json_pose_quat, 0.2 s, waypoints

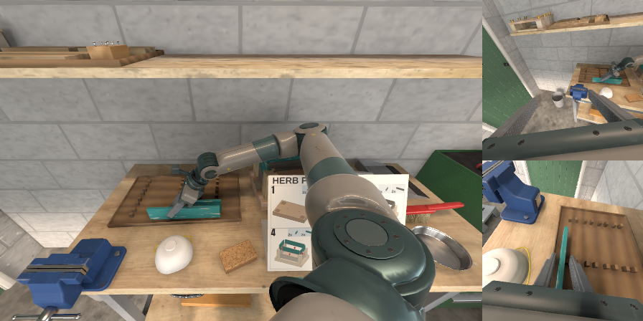R 613 -240 935, 44 43 -79, 69 -72 0, 34. L 332 328 1397, 76 -34 -55, -42 -91 -2, 128. Base. Head -49 35. Camera 112 -66 1489, 54 -62 -57, -75 -66 0
{"right": {"position": [0.613, -0.240, 0.935], "rotation": [0.122, -0.877, -0.353, -0.302], "gripper": 0.034}, "left": {"position": [0.332, 0.328, 1.397], "rotation": [0.094, 0.859, -0.194, 0.464], "gripper": 0.128}, "base": [0.000, 0.000, 0.000], "head": [-0.849, 0.611]}

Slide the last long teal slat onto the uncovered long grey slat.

{"right": {"position": [0.612, -0.240, 0.931], "rotation": [0.121, -0.877, -0.353, -0.302]}, "head": [-0.847, 0.611]}
